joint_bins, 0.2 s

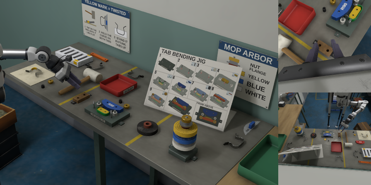R joints -85 93 89 130 87 46 0, 694 18 898, 48 -48 -73, -71 -71 0, 38. Torso joints 568. Base. Camera -287 -1276 1816, 64 57 -52, 68 -74 2

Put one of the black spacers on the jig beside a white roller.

104 133 129 137 145 126 99 88 128 128 128 128
